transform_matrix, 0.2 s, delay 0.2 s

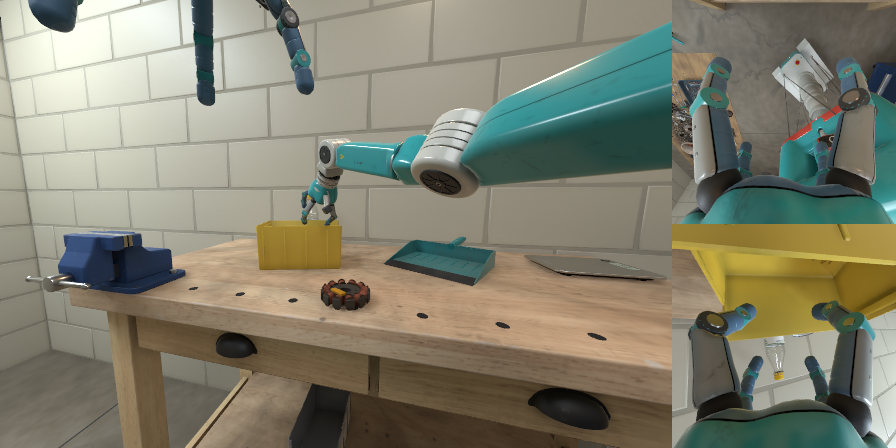R 778 -350 150, 67 -6 -74, 67 46 58, 80, tips 0 -46 123, 46 0 123, 0 47 123, -47 0 123. L 350 -59 304, 0 0 -100, 0 -100 0, 126, tips 0 73 123, 73 0 123, 0 -73 123, -73 0 123. Camera 156 -48 202, 85 -51 -12, -52 -86 0
right matrix: -0.302 0.675 0.673 0.778 0.887 0.458 -0.061 -0.350 -0.350 0.579 -0.737 0.150; gripper: 0.080; thumb: 0.000 -0.046 0.123; index: 0.046 0.000 0.123; middle: 0.000 0.047 0.123; ring: -0.047 0.000 0.123
left matrix: 1.000 0.003 -0.002 0.350 0.003 -1.000 0.000 -0.059 -0.002 0.000 -1.000 0.304; gripper: 0.126; thumb: 0.000 0.073 0.123; index: 0.073 0.000 0.123; middle: 0.000 -0.073 0.123; ring: -0.073 0.000 0.123

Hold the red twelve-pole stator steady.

right matrix: -0.303 0.674 0.674 0.777 0.888 0.457 -0.059 -0.349 -0.347 0.580 -0.737 0.149; ring: -0.048 0.000 0.123
left matrix: 1.000 0.003 -0.001 0.350 0.003 -1.000 0.000 -0.059 -0.001 0.000 -1.000 0.304
